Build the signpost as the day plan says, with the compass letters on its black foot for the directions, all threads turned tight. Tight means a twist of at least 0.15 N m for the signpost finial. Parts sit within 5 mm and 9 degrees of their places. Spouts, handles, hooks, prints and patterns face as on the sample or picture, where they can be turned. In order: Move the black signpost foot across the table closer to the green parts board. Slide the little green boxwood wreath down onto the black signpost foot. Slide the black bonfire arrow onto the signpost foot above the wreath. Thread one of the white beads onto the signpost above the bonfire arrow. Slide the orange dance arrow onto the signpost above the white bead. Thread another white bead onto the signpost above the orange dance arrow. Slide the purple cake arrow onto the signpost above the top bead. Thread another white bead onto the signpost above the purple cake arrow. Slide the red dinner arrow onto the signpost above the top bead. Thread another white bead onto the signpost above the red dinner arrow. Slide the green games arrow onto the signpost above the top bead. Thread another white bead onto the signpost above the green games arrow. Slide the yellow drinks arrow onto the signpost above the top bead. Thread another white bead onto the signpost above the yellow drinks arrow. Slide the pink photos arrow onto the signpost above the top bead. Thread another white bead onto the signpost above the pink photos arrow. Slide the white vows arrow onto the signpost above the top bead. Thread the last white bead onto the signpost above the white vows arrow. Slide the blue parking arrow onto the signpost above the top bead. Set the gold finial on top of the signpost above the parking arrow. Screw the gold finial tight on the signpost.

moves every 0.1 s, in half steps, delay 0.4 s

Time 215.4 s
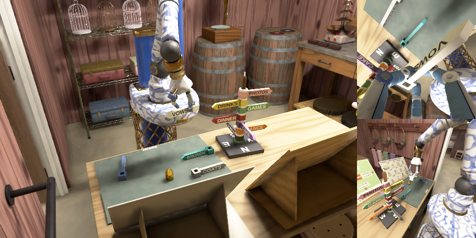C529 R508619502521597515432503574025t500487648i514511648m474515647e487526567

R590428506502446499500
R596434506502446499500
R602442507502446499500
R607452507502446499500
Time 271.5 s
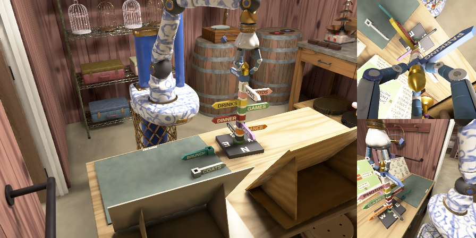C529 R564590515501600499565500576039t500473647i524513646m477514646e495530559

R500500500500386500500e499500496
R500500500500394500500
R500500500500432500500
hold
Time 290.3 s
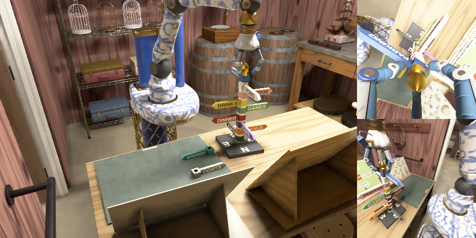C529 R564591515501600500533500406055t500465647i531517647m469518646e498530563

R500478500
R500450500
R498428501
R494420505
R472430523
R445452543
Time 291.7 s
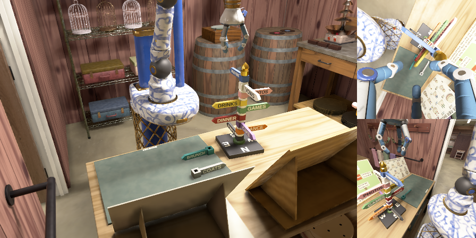C529 R550570526501600499533499406056t500464646i531518647m469518646e486525574

hold
hold
hold
hold
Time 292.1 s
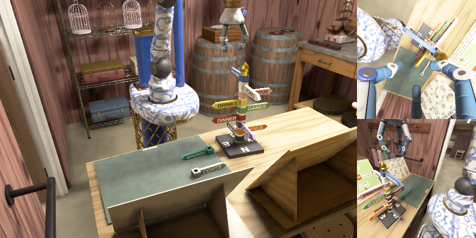C529 R550570526501600500533499406056t500464646i531518647m469518646e487525574

hold
hold
hold
hold
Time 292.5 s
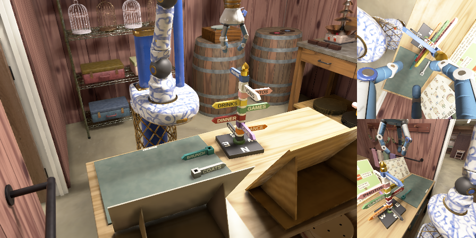C529 R550570526501600500533499406056t500464646i531518647m469518646e487525574

hold
hold
hold
hold
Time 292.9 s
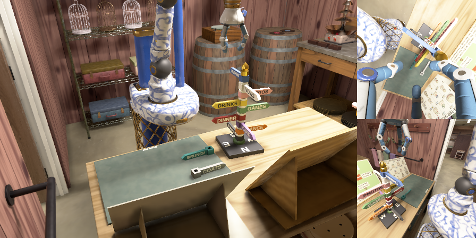C529 R550570526501600500533499406056t500464646i531518647m469518646e487525574

done
